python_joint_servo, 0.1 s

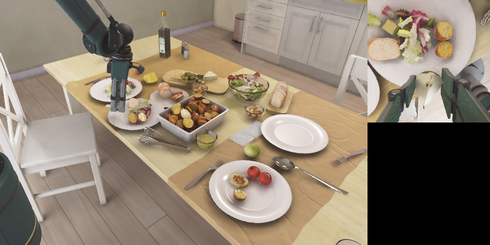R joints 8 26 148 4 100 -133, 628 -61 84, -16 9 -98, -81 -58 8, 53. Torso joints 118. Camera -167 -861 756, 70 41 -58, 51 -86 0
arm.servo_j([0.137, 0.462, 2.586, 0.071, 1.744, -2.318])
arm.gripper.move(0.053)
torso.move(0.118)

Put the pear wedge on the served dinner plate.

arm.servo_j([0.145, 0.493, 2.616, 0.082, 1.746, -2.299])
arm.gripper.move(0.052)
